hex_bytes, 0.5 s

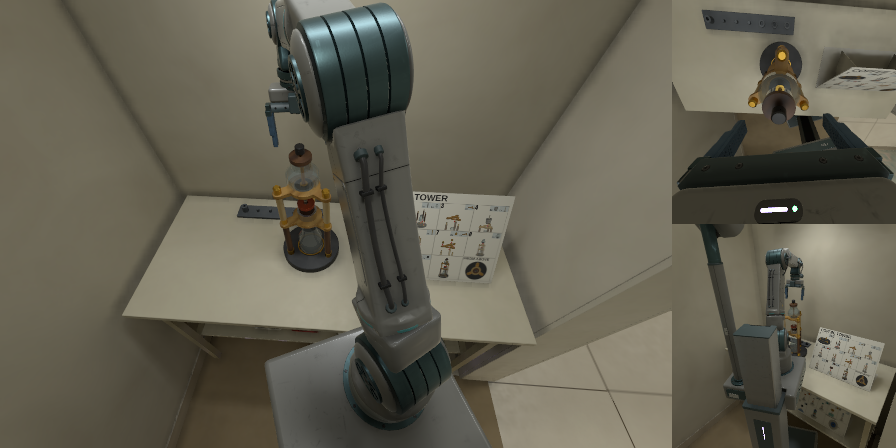R -81 395 564, 1 99 -16, 100 0 8, 110. Base. Head -19 52. Camera 862, 0 79 62, 100 0 0

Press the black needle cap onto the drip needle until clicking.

678C666AD820A80AA4000800800800800800
